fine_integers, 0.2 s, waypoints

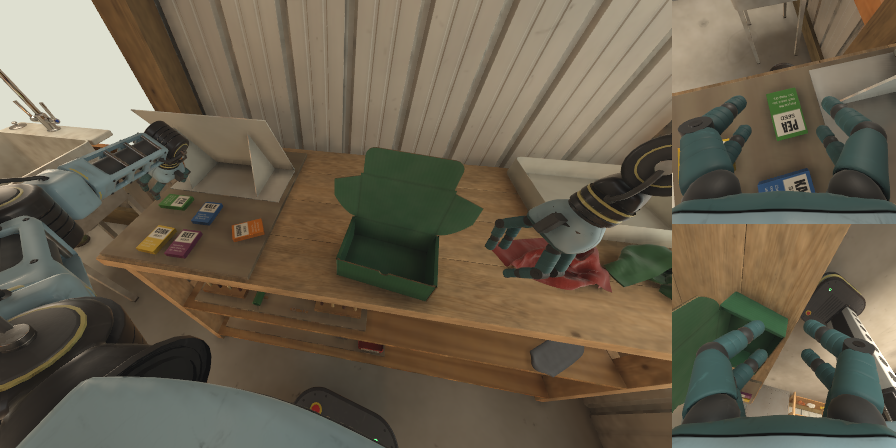R 464 -180 1043, -2 25 -97, -84 -53 -12, 40, tips 18 -28 131, 19 28 131, -19 28 131, -19 -28 131. L 445 730 963, 2 64 -77, 100 -4 0, 78, tips 19 47 131, 19 -47 131, -19 -47 131, -19 47 131. Base. Head 22 48. Camera 127 31 1396, 62 25 -74, 38 -93 0
46384,-18028,104338,-25665,13866,2019,3978,1845,-2780,13130,1857,2818,13135,-1857,2817,13088,-1857,-2780,13087,44463,73011,96348,-18541,-17891,-6722,7761,1870,4684,13111,1857,-4697,13124,-1857,-4670,13119,-1857,4676,13090,0,0,0,3846,8370

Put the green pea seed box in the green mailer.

46387,-18032,104335,-25663,13866,2020,3995,1845,-2785,13127,1857,2857,13122,-1857,2856,13075,-1857,-2791,13081,44788,74970,92659,-18206,-18173,-6710,7774,1868,4704,13110,1857,-4731,13121,-1857,-4704,13116,-1857,4712,13087,-1,-4,3,3826,8371
